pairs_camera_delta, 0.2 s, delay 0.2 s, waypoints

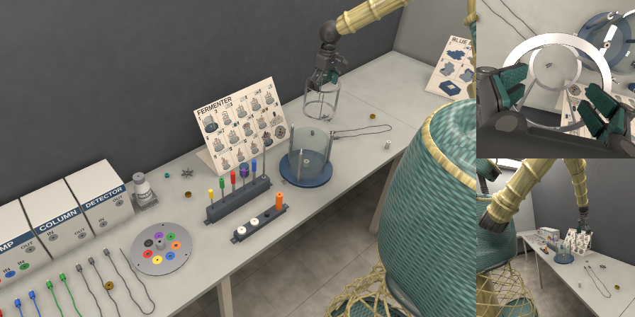R 355 -305 1512, 3 73 68, -80 43 -42, 100. Base. Camera 1112, -3 -73 -68

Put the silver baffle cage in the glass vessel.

position x=-31 y=+33 z=-93 rotation rx=-0.5 ry=-0.2 rz=-0.7 grip=+1 | base forward=+0 left=+0 turn_left=+0.0
